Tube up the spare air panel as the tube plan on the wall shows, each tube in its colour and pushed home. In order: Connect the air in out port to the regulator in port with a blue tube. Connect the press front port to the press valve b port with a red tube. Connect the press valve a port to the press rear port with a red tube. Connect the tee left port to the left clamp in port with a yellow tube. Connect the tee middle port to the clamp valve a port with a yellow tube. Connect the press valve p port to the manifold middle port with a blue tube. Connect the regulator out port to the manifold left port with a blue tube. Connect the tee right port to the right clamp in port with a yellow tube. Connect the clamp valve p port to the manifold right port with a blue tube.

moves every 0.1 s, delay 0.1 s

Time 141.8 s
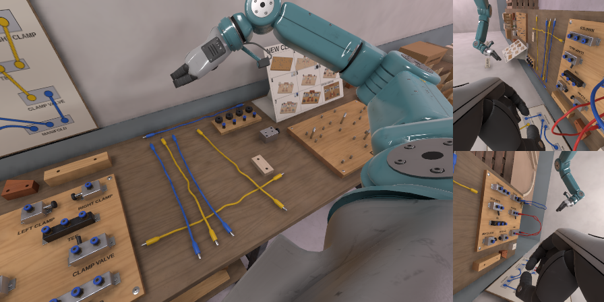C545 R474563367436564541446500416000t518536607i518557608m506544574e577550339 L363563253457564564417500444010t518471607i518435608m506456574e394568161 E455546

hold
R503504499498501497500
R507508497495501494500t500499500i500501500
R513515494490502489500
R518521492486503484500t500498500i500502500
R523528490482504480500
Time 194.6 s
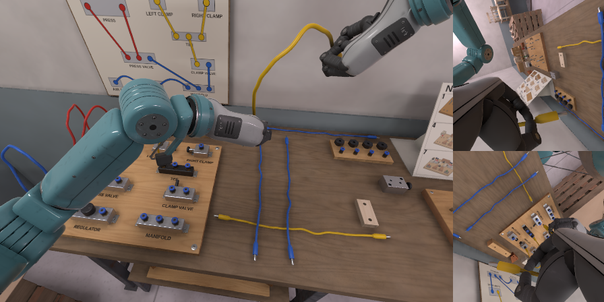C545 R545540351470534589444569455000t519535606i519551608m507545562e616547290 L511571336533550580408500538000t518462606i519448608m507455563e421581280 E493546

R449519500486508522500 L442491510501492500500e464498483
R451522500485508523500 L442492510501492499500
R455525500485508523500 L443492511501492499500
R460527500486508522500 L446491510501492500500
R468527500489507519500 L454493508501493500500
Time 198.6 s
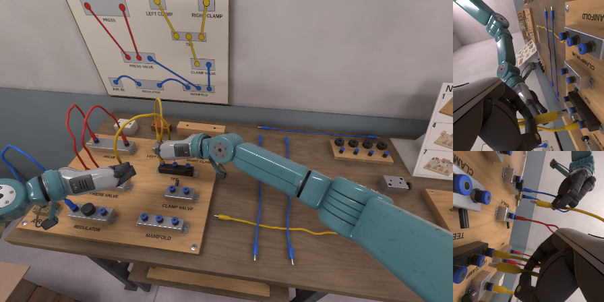C545 R457614363457551575410482461000t519535606i519551608m507545562e557586297 L437606337520546587403521511000t518462606i519448608m507455562e389592231 E493546

hold
hold
hold
hold
R500502499
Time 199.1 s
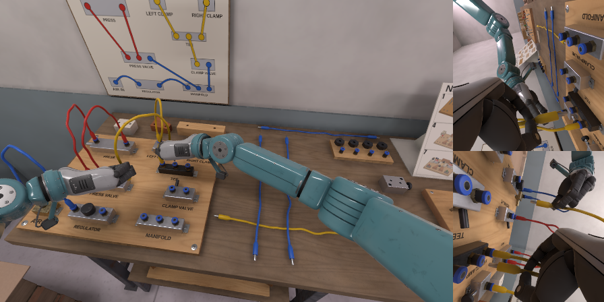C545 R457614363457551575410482461000t519535606i519551608m507545562e557586297 L437606337520546587403521511000t518462606i519448608m507455562e389592231 E493546

R499504499
R499507499
R499507499
R499506499
R499504500
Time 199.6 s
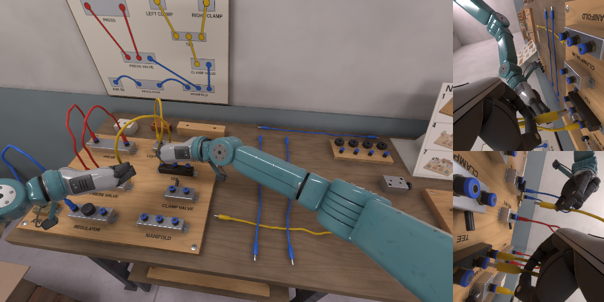C545 R457617363457551575410482461000t519535606i519551608m507545562e556587297 L437606337520546587403521511000t518462606i519448608m507455562e389592231 E493546

R500503500
hold
hold
hold
R501504501498500502500
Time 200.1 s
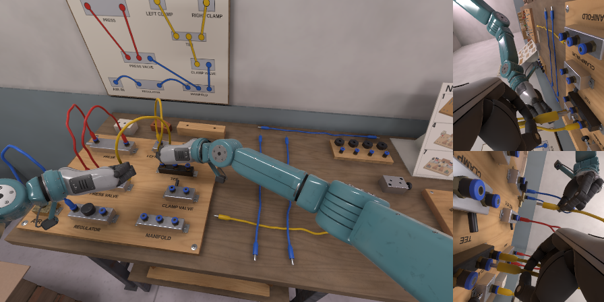C545 R456618363457551575410482461000t519535606i519551608m507545562e555587296 L437606337520546587403521511000t518462606i519448608m507455562e388592231 E493546

R502508501497500503500
R502508500
R501508500499500500500
R501509500
R502514499
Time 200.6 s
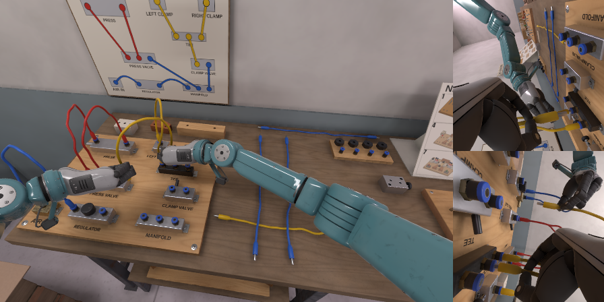C545 R457620363456552573410478461000t519535606i519551608m507545562e555588295 L437606337520546587403521511000t518462606i519448608m507455562e388592231 E493546

R503518498
R503522498
hold
R502518498
Rt504521487
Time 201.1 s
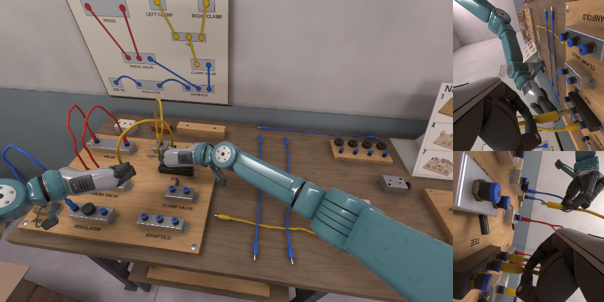C545 R457622364456551573410478462000t517538604i520550607m507545562e553590294 L437606337520546587403521511000t518462606i519448608m507455562e388592231 E493546

Ri505478482
hold
hold
R502509498499500499500
R500501499499500500500
R500498500
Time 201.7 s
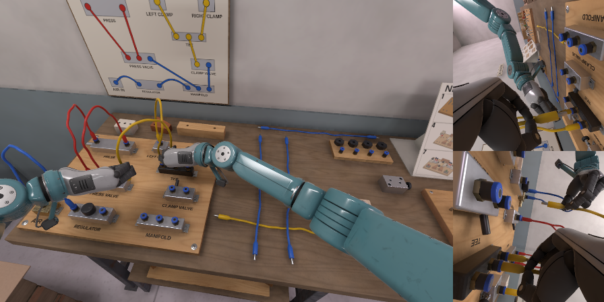C545 R457622364456552573410477462000t517538604i520550607m507545562e554590294 L437606337520546587403521511000t518462606i519448608m507455562e389592231 E493546

R500497500t504521486
hold
R500498500501500501500t504519488i505480483
Rt503516491i504483487m500501499
Rt502512494i503486490m500501498
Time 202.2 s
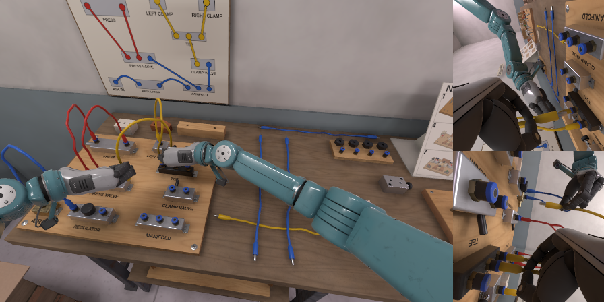C545 R457621363455552573411477462000t517538605i520549607m507545562e554590294 L437606336520546587403521511000t518462606i519448608m507455562e389592231 E493546

Rm500500499
Rt502511494i503487490m500500501
Rt501505497i501496495m500499505
Rt501497500i499509499m500497507
Rt501492502i498515500m500497508
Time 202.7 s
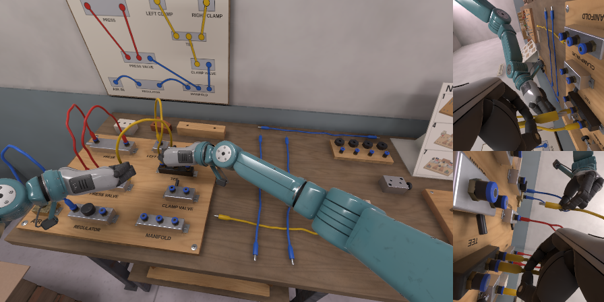C545 R457621363455551573411476462000t517537605i519551607m507544565e554590294 L437606336520546587403521511000t518462606i519448608m507455562e389592231 E493546

Rt500491502i498515501m499499508
Rt500494501i498514501m499501507
Rt500498500i498512501m499502506
Ri498511501 L499500499500500499500
R498497496i499507501
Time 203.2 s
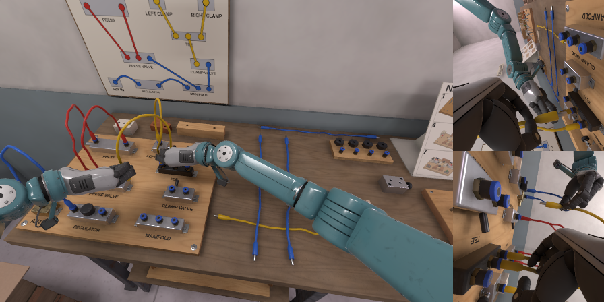C545 R457621363455551573411476461011t518529606i517567607m506544575e554590294 L437606336520546587403521511000t518462606i519448608m507455562e388592231 E493546

R504498492i500497500m500500501 L500501500
R511494487499500500500i501495500m500499500
R522487482i501495500m500499499
R533479482m500500498 L501500500
R544471486499500499500 L504500501
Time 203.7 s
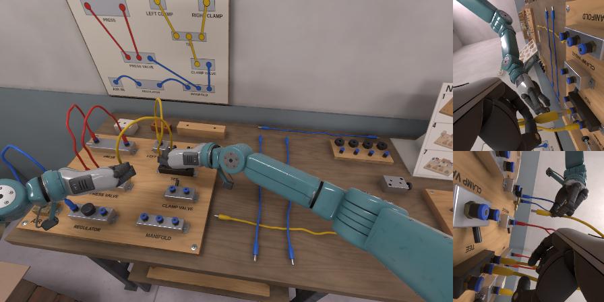C545 R466615357455552573411476462011t518529606i518565608m506544575e568590294 L437607336521546587403522512000t518462606i519448608m507455562e389592231 E493546

R551467492499500498500 L511500502
R555464497499500497500 L521501503
R556463500499501496500 L530503503501500499500
R556463501499501496500 L538507504501500498500
R556465500499501495500 L541511505501500498500
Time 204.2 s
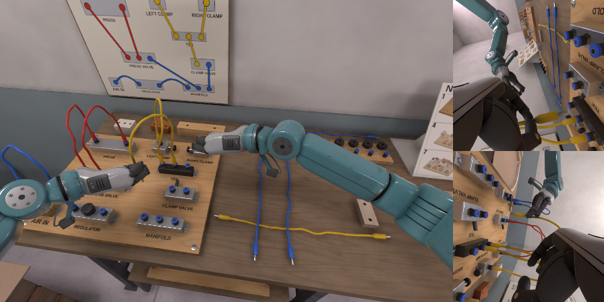C545 R491599355459554573409481463010t518529606i518565608m506544574e589584292 L447608338521545587403523512000t518462606i519448608m507455562e391594233 E493546

R556466501499500495500 L536514504
R556469501498500495500 L527516503500500499500
R558470501498501495500 L517513502
R560472500499501495500 L510510501
R561472500499501495500
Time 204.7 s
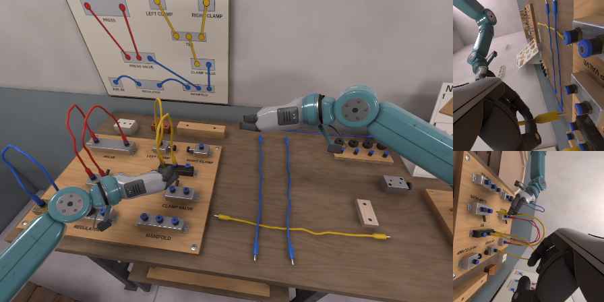C545 R521583355465559573407488465010t518529606i518565608m506544574e611570287 L462614340522544587404524512000t518462606i519448608m507455562e400600237 E493546

R561472500499500495500
R561472501499500495500
R559474501499501495500
R554476501499501495500
R545480500499501496500
